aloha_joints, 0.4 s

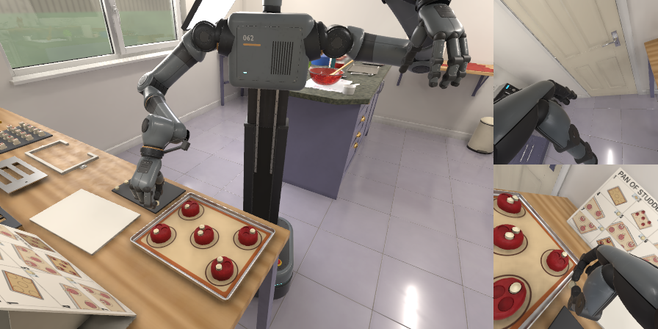R joints 5 53 -32 113 17 -60 55, 535 -285 64, 0 1 -100, 99 -12 0, 1, tips 17 32 108, 25 55 109, 6 45 65, -14 43 58. L joints 1 80 33 137 77 -99 53, 440 358 445, 0 -1 -100, -97 -24 0, 96, tips 17 13 122, 29 -106 123, 6 -107 125, -18 -107 121. Torso joints 802. Base. Camera 1081 56 572, -84 -11 -53, -14 99 2
[0.017, 1.403, 0.577, 2.397, 1.343, -1.734, 0.926, 1.00, 0.017, 0.013, 0.122, 0.029, -0.106, 0.123, 0.006, -0.107, 0.125, -0.018, -0.107, 0.121, 0.082, 0.930, -0.558, 1.969, 0.298, -1.045, 0.964, 0.01, 0.017, 0.032, 0.108, 0.025, 0.055, 0.109, 0.006, 0.045, 0.065, -0.014, 0.043, 0.058, 0.802, 0.000, 0.000, 0.000]

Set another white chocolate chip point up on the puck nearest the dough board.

[0.017, 1.402, 0.579, 2.399, 1.344, -1.736, 0.927, 1.00, 0.017, 0.013, 0.122, 0.029, -0.106, 0.123, 0.006, -0.107, 0.125, -0.018, -0.107, 0.121, 0.302, 0.750, -0.654, 1.759, 0.257, -1.118, 0.986, 0.00, 0.018, 0.039, 0.105, 0.024, 0.049, 0.105, 0.006, 0.045, 0.064, -0.013, 0.043, 0.057, 0.802, 0.000, 0.000, 0.000]
